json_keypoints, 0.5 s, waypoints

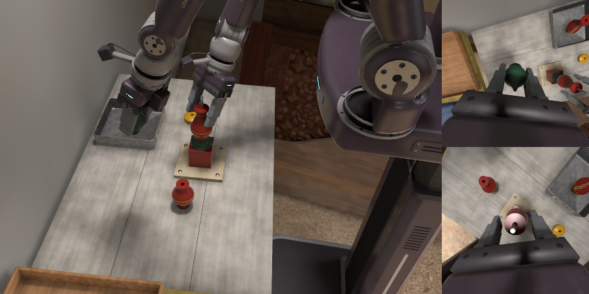R 405 -27 175, 26 29 -92, 77 -64 1, 61. L 506 157 288, 32 -3 -95, -34 -94 -9, 40. Base. Camera 240 806 889, 9 -71 -70, -99 -17 4
{"right": {"points": [373.8, -61.8, 285.9, 373.6, -1.0, 174.8, 435.8, -52.6, 175.9]}, "left": {"points": [468.2, 159.9, 401.9, 495.7, 128.7, 285.4, 516.2, 184.9, 290.7]}, "base": [0.0, 0.0, 0.000]}

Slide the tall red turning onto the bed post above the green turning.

{"right": {"points": [378.3, -78.9, 363.5, 377.8, -17.1, 252.0, 442.8, -73.1, 253.7]}, "left": {"points": [467.8, 160.2, 402.1, 497.1, 133.6, 286.1, 514.2, 180.5, 290.5]}, "base": [0.1, -0.1, 0.000]}
